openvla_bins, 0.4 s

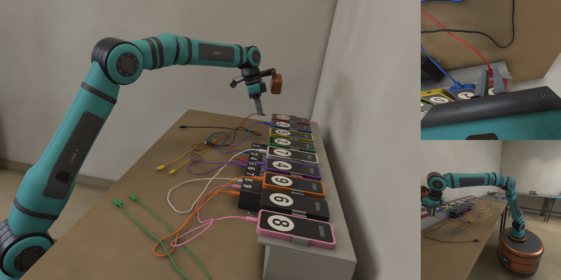R 204 -117 1389, 26 91 31, 16 -36 92, 11. Camera 513, 10 -92 -37

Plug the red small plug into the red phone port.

134 131 128 128 131 130 0
